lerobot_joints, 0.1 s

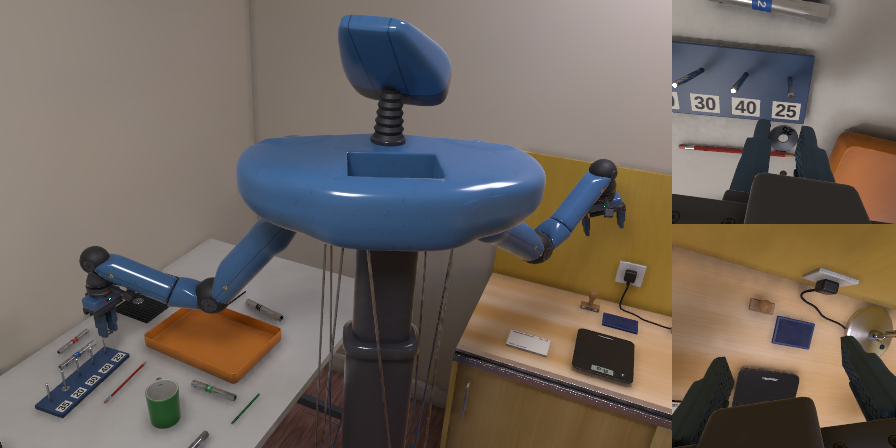R joints 56 50 82 0 -110 -56, 442 -751 300, 21 -31 -93, -3 -95 31, 94. L joints 88 32 82 0 -114 -23, 98 742 110, 0 0 -100, 91 -43 0, 24. Torso joints 665. Base. Camera -1201 121 1101, 90 -1 -44, 0 -100 3
{"right_j1.pos": 55.9, "right_j2.pos": 50.0, "right_j3.pos": 81.6, "right_j4.pos": 0.0, "right_j5.pos": -109.8, "right_j6.pos": -55.9, "right_grip.pos": 100, "left_j1.pos": 88.0, "left_j2.pos": 31.5, "left_j3.pos": 82.4, "left_j4.pos": 0.0, "left_j5.pos": -113.9, "left_j6.pos": -23.2, "left_grip.pos": 26, "t1.pos": 664.5, "forward.pos": 0.0, "left.pos": 0.0, "turn_left.pos": 0.0}

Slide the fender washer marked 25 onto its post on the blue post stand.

{"right_j1.pos": 55.9, "right_j2.pos": 50.0, "right_j3.pos": 81.6, "right_j4.pos": 0.0, "right_j5.pos": -109.8, "right_j6.pos": -55.9, "right_grip.pos": 100, "left_j1.pos": 87.9, "left_j2.pos": 31.6, "left_j3.pos": 82.1, "left_j4.pos": 0.0, "left_j5.pos": -113.8, "left_j6.pos": -23.1, "left_grip.pos": 22, "t1.pos": 664.5, "forward.pos": -0.1, "left.pos": 0.0, "turn_left.pos": 0.0}
